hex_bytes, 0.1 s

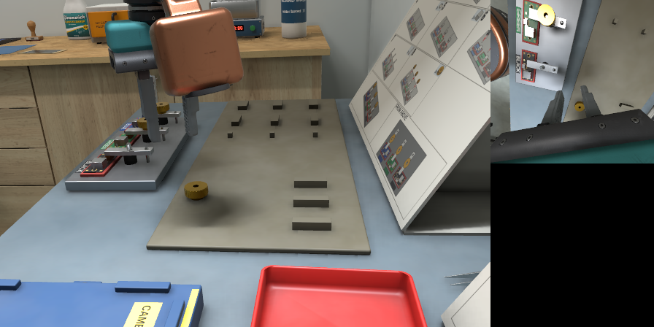R -92 162 506, 0 100 1, 93 0 38, 33. Camera 230, -2 38 92, 100 5 0

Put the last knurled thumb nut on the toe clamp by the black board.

7567C985C7FD802685B3B
